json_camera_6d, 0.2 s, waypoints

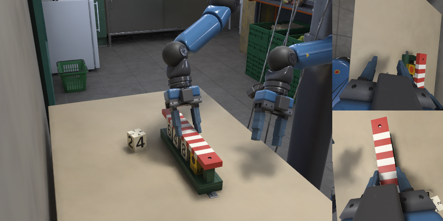R 63 58 1012, 17 98 -7, -95 14 -28, 47. L 268 76 951, -22 97 -13, -90 -26 -35, 58. Base. Camera 579, -1 -91 -42
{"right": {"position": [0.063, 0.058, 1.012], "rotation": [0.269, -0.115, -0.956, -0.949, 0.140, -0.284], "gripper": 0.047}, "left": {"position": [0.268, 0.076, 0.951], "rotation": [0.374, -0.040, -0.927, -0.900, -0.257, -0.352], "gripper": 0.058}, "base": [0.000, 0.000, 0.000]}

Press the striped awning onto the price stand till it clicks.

{"right": {"position": [0.061, 0.057, 1.012], "rotation": [0.269, -0.108, -0.957, -0.949, 0.139, -0.283], "gripper": 0.062}, "left": {"position": [0.267, 0.075, 0.951], "rotation": [0.374, -0.040, -0.927, -0.900, -0.257, -0.352], "gripper": 0.058}, "base": [0.000, 0.000, 0.000]}
